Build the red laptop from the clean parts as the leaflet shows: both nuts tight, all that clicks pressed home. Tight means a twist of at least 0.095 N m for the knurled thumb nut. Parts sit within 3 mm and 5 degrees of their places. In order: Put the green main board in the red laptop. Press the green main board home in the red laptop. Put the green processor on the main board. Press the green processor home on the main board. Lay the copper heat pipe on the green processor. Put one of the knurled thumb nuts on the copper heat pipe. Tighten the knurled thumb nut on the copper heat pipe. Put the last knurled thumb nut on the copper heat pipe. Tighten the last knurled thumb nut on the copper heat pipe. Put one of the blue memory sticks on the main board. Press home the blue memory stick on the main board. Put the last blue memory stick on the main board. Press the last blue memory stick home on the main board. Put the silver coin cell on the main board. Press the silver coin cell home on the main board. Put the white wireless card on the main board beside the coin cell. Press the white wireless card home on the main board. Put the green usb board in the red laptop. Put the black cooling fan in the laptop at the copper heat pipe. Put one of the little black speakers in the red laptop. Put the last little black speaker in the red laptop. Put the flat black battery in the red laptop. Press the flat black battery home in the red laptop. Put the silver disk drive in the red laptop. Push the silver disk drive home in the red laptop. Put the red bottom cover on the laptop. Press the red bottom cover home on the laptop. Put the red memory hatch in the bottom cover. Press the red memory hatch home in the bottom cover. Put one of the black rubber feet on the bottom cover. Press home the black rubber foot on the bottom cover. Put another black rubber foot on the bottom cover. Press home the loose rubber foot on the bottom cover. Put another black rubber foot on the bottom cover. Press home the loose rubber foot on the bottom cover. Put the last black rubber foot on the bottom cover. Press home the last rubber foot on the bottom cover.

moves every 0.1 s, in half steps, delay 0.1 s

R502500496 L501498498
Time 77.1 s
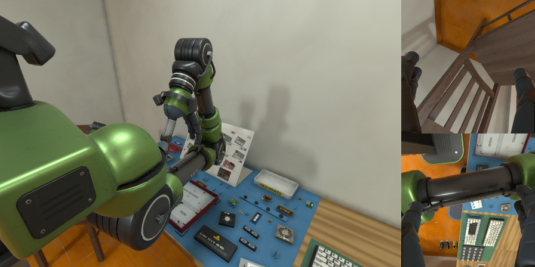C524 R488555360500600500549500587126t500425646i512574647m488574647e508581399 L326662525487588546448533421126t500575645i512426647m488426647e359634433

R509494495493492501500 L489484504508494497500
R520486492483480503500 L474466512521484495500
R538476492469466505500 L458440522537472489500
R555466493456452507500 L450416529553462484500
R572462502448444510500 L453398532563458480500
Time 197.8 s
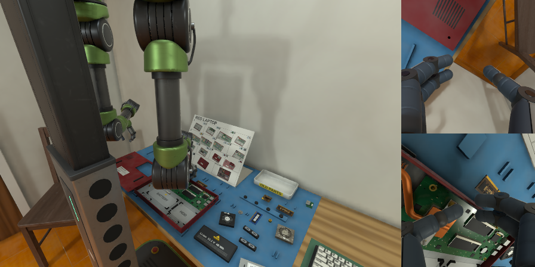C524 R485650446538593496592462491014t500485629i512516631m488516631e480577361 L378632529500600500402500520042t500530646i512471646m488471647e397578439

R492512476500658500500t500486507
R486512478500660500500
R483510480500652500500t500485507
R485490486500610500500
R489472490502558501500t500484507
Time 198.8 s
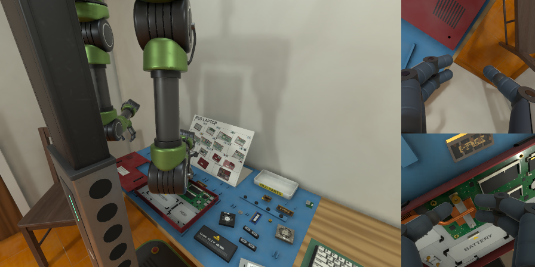C524 R481648443510598486561482423022t500477632i512516631m488516631e478576353 L378632529500600500402500520042t500530646i512471646m488471647e397578439

R490514506532432529500t500508496
R493510505524452523500
R496504504
hold
R498500499502496501500
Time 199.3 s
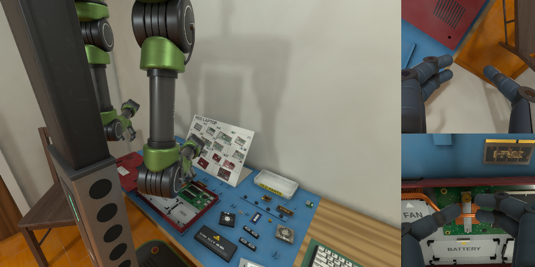C524 R479649444500600500580500440016t500483630i512516631m488516631e474575352 L378632529500600500402500520042t500530646i512471646m488471647e397578439

hold
hold
hold
R500508500t500501500i500499500m500499500
R500516500
R500520500
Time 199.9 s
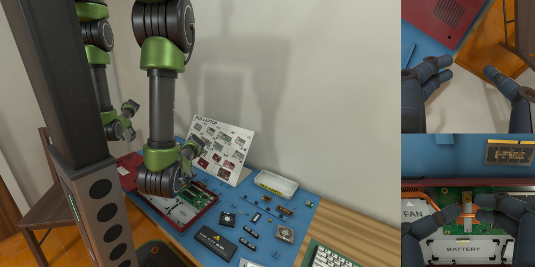C524 R479650444500600500581500441015t500483629i512516631m488515631e474575352 L378632529500600500402500520042t500530646i512471646m488471647e397578439

R500518500
R499512497
R499508497t500504500i500496500m500496500
Rt500505500i500495500m500495500
Rt500505500i500495500m500495500
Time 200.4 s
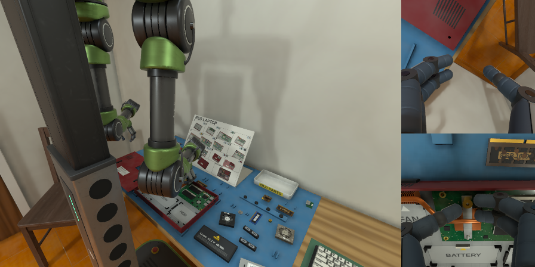C524 R479653444500600500581500441011t500485629i512514631m488513631e474575353 L378632529500600500402500520042t500530646i512471646m488471647e397578439

Rt500505500i500495500m500495500
Rt500499500i500500499m500495500
Rt500499500m500495500
Rt500509494i500492496m500495496
Rt500517488i500486493m500490492
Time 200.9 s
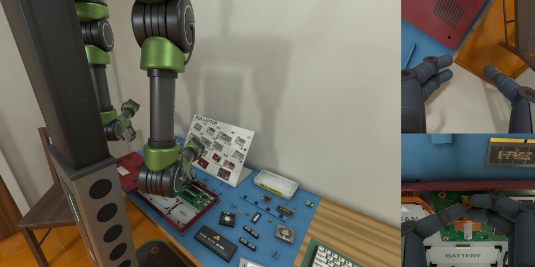C524 R479653444500600500581500441004t500488630i512512630m488506631e474575353 L378632529500600500402500520042t500530646i512471646m488471647e397578439

R500500500500504500500t500515490i500487494m500492494
R500500500500522500500t500510494i500488494m500497498
R500500500500542500500t500511493i500486493m500498499
R499500502502558501500t500513491i500484491m500496498
R499500502502566501500t500515489i500483490m500495497
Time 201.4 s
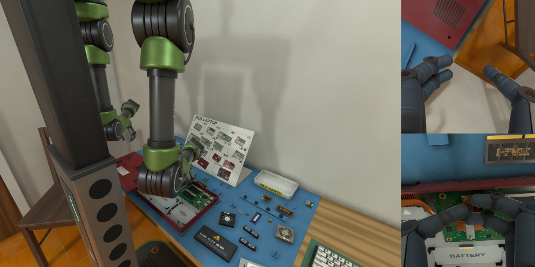C524 R479653445500600499572499430000t500491628i512512631m488501626e474575350 L378632529500600500402500520042t500530646i512471646m488471647e397578439

R499500502500570500500t500517487i500481488m500493495
R500500500500572500500t500519485i500480487m500492494
R500500500500570500500
R500500500503566499500i500479487
R502500501503548499500
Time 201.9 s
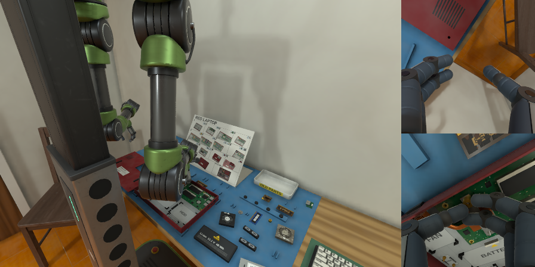C524 R478653445500600499531499405000t500492628i512512631m488499626e478573346 L378632529500600500402500520042t500530646i512471646m488471647e397578439

hold
hold
hold
R502500496500502500500
Rt500519486i500478486
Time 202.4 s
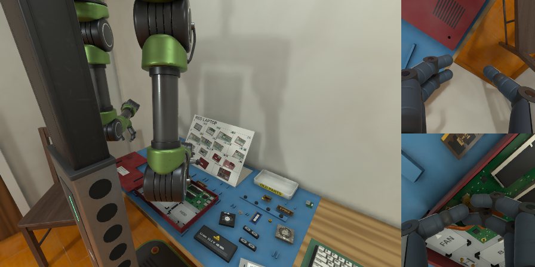C524 R478653446500600500515500401000t500492628i512512631m488499626e479573345 L378632529500600500402500520042t500530646i512471646m488471647e397578439

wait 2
Rt500510494i500488494m500496498
Rt500500499i500499500m500499500
Rt500498500i500501500m500501500
Rt500497500i500503500m500503500
Rt500496500i500504500m500504500
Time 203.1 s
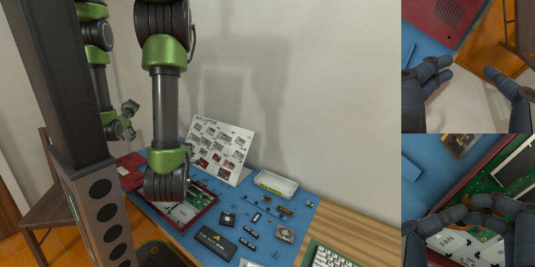C524 R478653445500600500515500401000t500490628i512513631m488500627e479573345 L378632529500600500402500520042t500530646i512471646m488471647e397578439

Rt500494500i500505500m500511501
Rt500493501i500502500m500511503
Ri500500499m500510503
Rt500499501
Rm500504502
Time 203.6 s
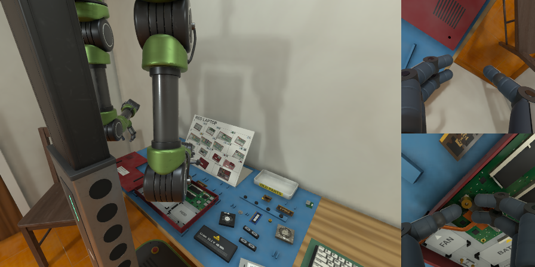C524 R479653445500600500515500401014t500483629i512516631m488513630e479573345 L378632529500600500402500520042t500530646i512471646m488471647e397578439

Ri500499500
hold
hold
R502500496500470500500
R503500495500440500500m500502501
R503500495500414500500
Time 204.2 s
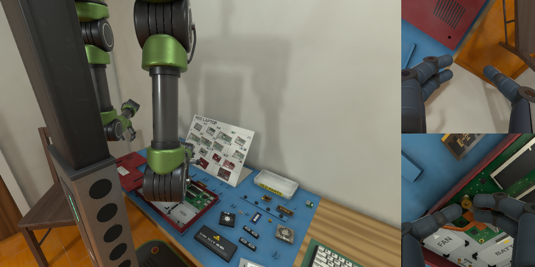C524 R479653445501600499533499406014t500484629i512515631m488514630e478573346 L378632529500600500402500520042t500530646i512471646m488471647e397578439

R502500496502394501500
R501498498502386501500t500504501i500495500m500496501
R502498501504414502500
R501496503503450504500t500505500i500495500m500495500
R500498500t500506500i500499500m500494500
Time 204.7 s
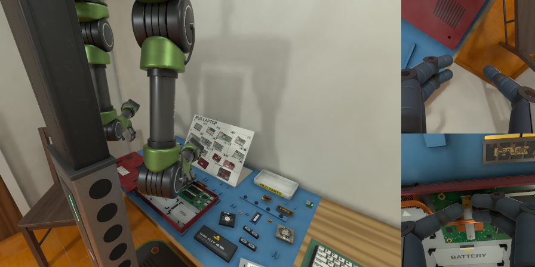C524 R479653445500600500580500439007t500487630i512512631m488510631e474575352 L378632529500600500402500520042t500530646i512471646m488471647e397578439

Rt500501499i500500499m500494499
Rt500501499i500498499m500499499
Rt500510493i500491495m500495496
Rt500518486i500485491m500489492
R499500497501506498500t500522481i500481488m500486489
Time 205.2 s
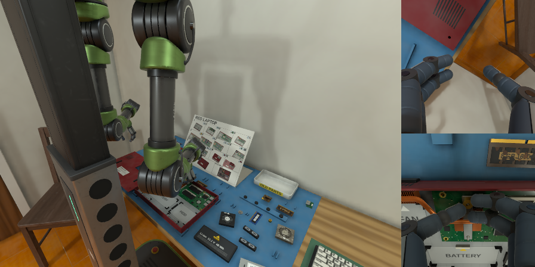C524 R479653445499600500580500441000t500492627i512512631m488501626e474575353 L378632529500600500402500520042t500530646i512471646m488471647e397578439

R500500500501524498500t500516488i500482489m500491494
R500500500500544500500t500517487i500480487m500493495
R500500500500560500500
R500500500500568500500t500518487i500479487m500492495
R500500500500570500500
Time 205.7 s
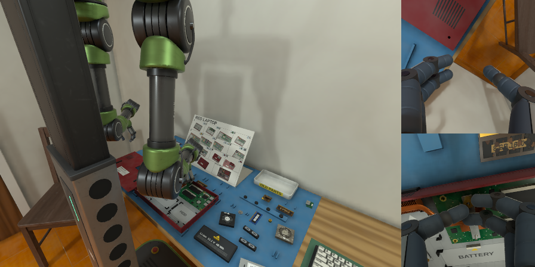C524 R479653445500600499556499417000t500492627i512512631m488499626e475574349 L378632529500600500402500520042t500530646i512471646m488471647e397578439

R500500500500570500500
R500500500500570500500i500478486
R500500500503566499500
R501500498503548499500
R501500498
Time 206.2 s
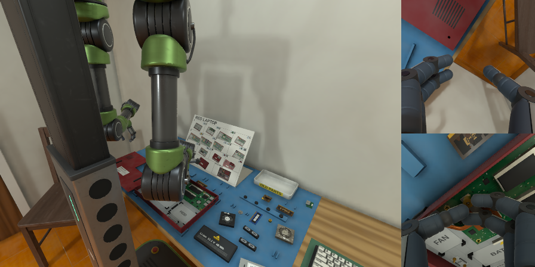C524 R478653446500600499520499402000t500492627i512512631m488498626e479573346 L378632529500600500402500520042t500530646i512471646m488471647e397578439

hold
Rt500518487i500477484
hold
Rt500517488i500479485
Rt500509495i500488494m500496498
Rt500499500i500499500m500501500
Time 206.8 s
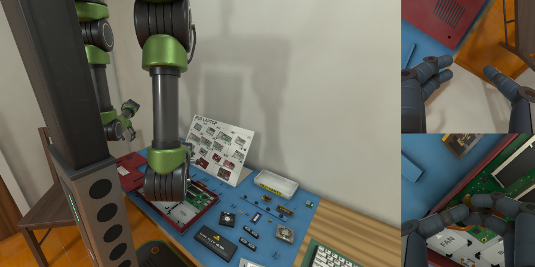C524 R478653446500600500515500401000t500492627i512512632m488498626e479573345 L378632529500600500402500520042t500530646i512471646m488471647e397578439

Rt500498500i500502500m500502500
Rt500497500i500503500m500503500
Rt500496500i500505500m500503500
Rt500494501m500511502
Rt500493502i500501500m500512503
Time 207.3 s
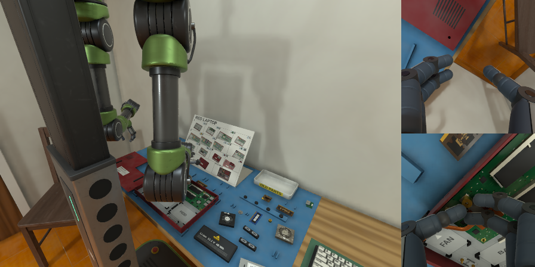C524 R479653445500600500515500401008t500486628i512517632m488506628e479573345 L378632529500600500402500520042t500530646i512471646m488471647e397578439

Rt500494502i500499499m500510503
Rt500499501m500506502
hold
Rm500502501
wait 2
R502500496500470500500
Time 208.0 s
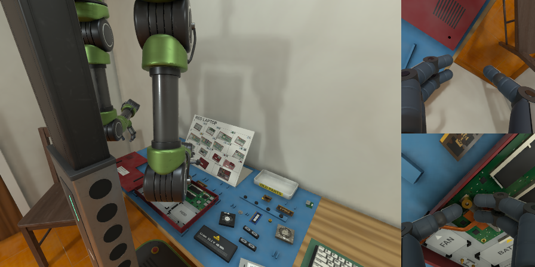C524 R479653445500600500515500401014t500484629i512516631m488514630e479573345 L378632529500600500402500520042t500530646i512471646m488471647e397578439

R503500495500440500500
R503500495500414500500m500502501
R502500496502392501500
R501498498501386503500i500495500m500496501
R502498501503412504500m500495500
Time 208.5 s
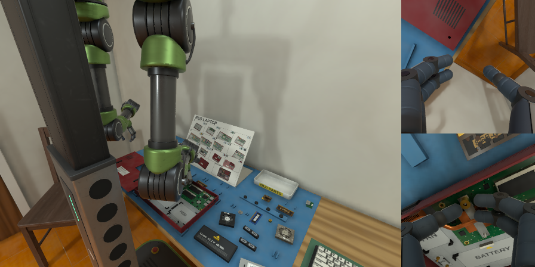C524 R479654444501600499559498420014t500484629i512515631m488515631e475575350 L378632529500600500402500520042t500530646i512471646m488471647e397578439

Ri500495500m500495500
R500498500i500495499m500494499
Ri500500499m500495500
Rm500495500
Rt500506497i500495497m500498498
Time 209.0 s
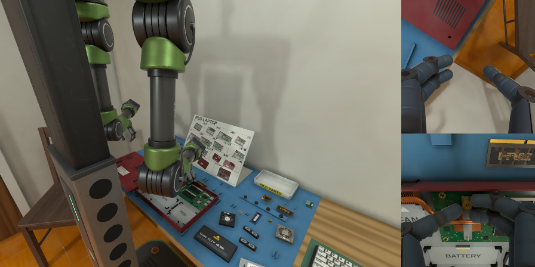C524 R479653445500600500580500441008t500484629i512512631m488507631e474575353 L378632529500600500402500520042t500530646i512471646m488471647e397578439

Rt500514491i500488494m500492494
Rt500520485i500482490m500487490
Ri500481488m500488491
R498500499501504498500t500514490m500492495
R498500499501524498500t500511494i500482491m500496499
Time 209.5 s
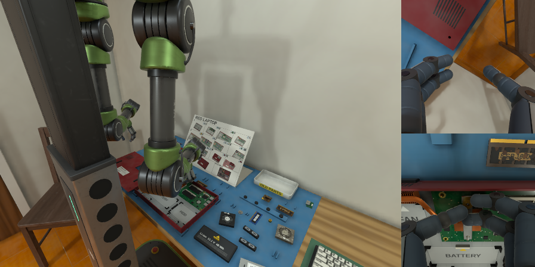C524 R479653445500600500580500440000t500491625i512512631m488498625e474575353 L378632529500600500402500520042t500530646i512471646m488471647e397578439

R498500499500544500500t500508497i500485493m500499501
R497500501500560500500t500507497
R497500501502568501500t500509495i500484491m500498498
R497502501500570500500t500512492i500482489m500496496
R497502501500572500500t500514490i500481487m500494495
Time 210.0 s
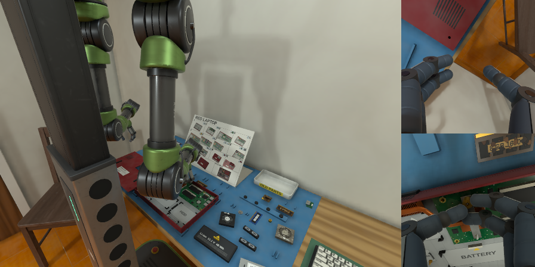C524 R479653445500600500557499418000t500491627i512511632m488498626e475574348 L378632529500600500402500520042t500530646i512471646m488471647e397578439

R497502501500572500500t500515488i500479485m500493494
R497502501502566501500t500516488i500478485m500493494
R498502499502548501500
hold
hold
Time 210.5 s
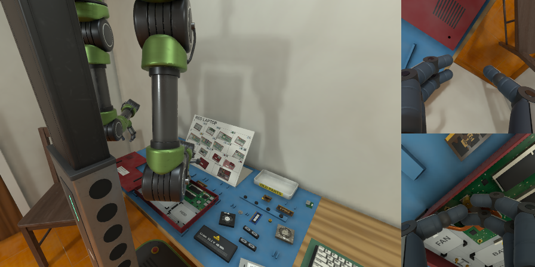C524 R479653446500600499518499402000t500491626i512511632m488497626e479573346 L378632529500600500402500520042t500530646i512471646m488471647e397578439

hold
hold
Rt500515489i500479486m500494495
Rt500508495i500489494m500497498
Rt500499500i500499500m500501500
Rt500498500i500502500m500502500
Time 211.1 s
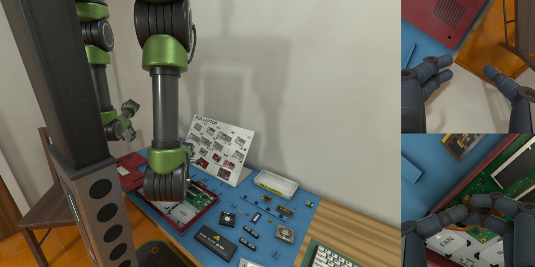C524 R479653446500600499515499401000t500490626i512511632m488498626e479573345 L378632529500600500402500520042t500530646i512471646m488471647e397578439

Rt500497500i500503500m500503500
Rt500496500i500505500m500504500
Rt500495502m500510502
Rt500495502i500502499m500513503
Rt500498502i500500499m500511503
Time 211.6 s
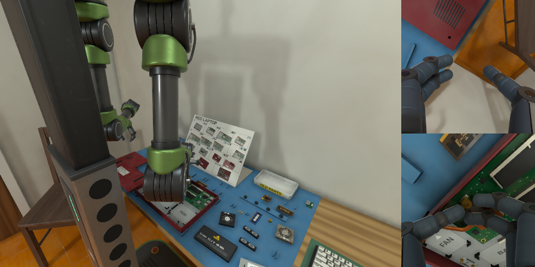C524 R479653445500600499515500401009t500485628i512516632m488507628e479573345 L378632529500600500402500520042t500530646i512471646m488471647e397578439

Rm500507502
Rt500500501
Rt500500501m500502501
hold
Rm500501501
hold
R500498500m500501501
R498494499
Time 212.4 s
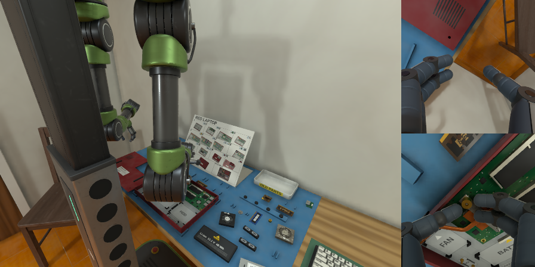C524 R479653445500600499515499401014t500484629i512515631m488514630e479573345 L378632529500600500402500520042t500530646i512471646m488471647e397578439

R498488499m500501501
R499478497
R501472498
R501476498
hold
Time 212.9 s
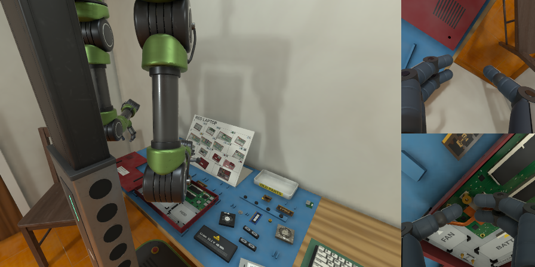C524 R479649445500600500515500401014t500484629i512515631m488515631e479573344 L378632529500600500402500520042t500530646i512471646m488471647e397578439

hold
hold
hold
R512486493500504500500t500498500i500502500m500502500
R529476483500512500500
R561474467497526501500i500501500
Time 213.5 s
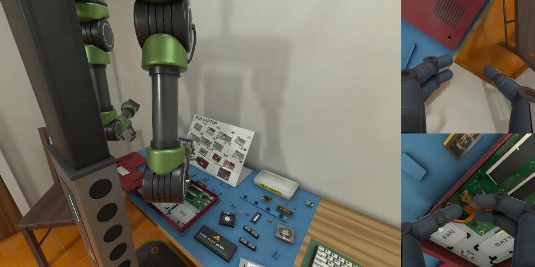C524 R481647444500600499511499401017t500482629i512517631m488516631e478572343 L378632529500600500402500520042t500530646i512471646m488471647e397578439

R592482454496538503500
R615492443495550502500
R626498439492556503500
R631500438488562501500
R634502437486564502500
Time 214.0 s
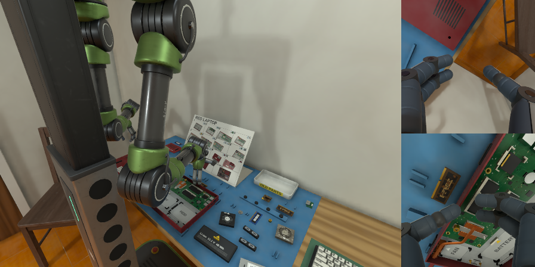C524 R502645434497600496480495402018t500482629i512517631m488517631e464571343 L378632529500600500402500520042t500530646i512471646m488471647e397578439

R634502437487564500500
R634502437485562499500
R635502435486560497500
R634502432487558498500
R631500429491556496500
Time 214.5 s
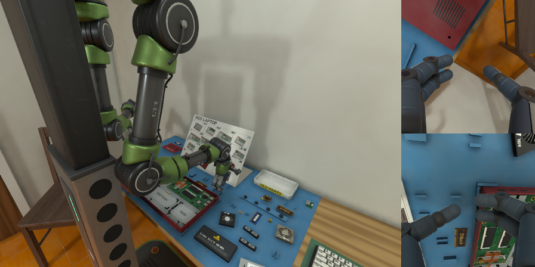C524 R532646420492599489437486423018t500482629i512517631m488517631e458574358 L378632529500600500402500520042t500530646i512471646m488471647e397578439

R628500425495554493500
R627498424498550490500
R627498420503546490500
R625498419505544489500
R624498416505540489500
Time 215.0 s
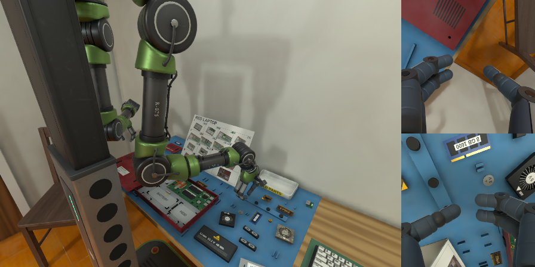C524 R555645406493599492416490446018t500482629i512517631m488517631e464577371 L378632529500600500402500520042t500530646i512471646m488471647e397578439

R622498415505538489500
R617498417507534490500
R589498424507528490500
R550504435506520492500
R503528457505512494500
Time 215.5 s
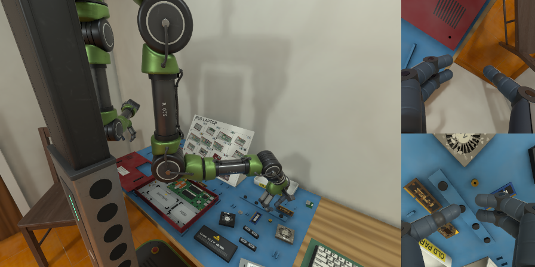C524 R576646390498600499406498467018t500482629i512517631m488517631e475578376 L378632529500600500402500520042t500530646i512471646m488471647e397578439

R473552478
R468558493
R479550498
R491530500
hold
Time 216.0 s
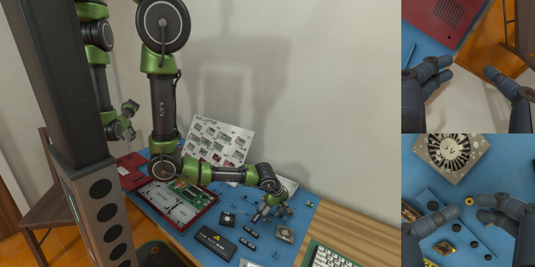C524 R572655388499600500405499469018t500482629i512517631m488517631e472578376 L378632529500600500402500520042t500530646i512471646m488471647e397578439

R498506499
hold
hold
hold
R500506500501498498500
R501512503
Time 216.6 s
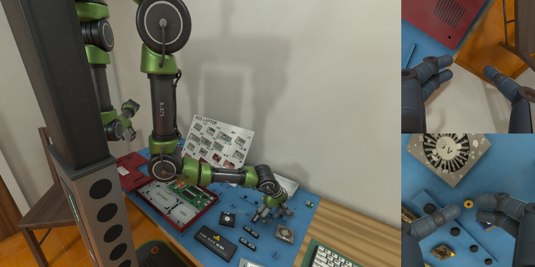C524 R572656388500600500405500468018t500482629i512517631m488517631e472578376 L378632529500600500402500520042t500530646i512471646m488471647e397578439

R502516501
R500516500
R500514500
R500510500
R498506499
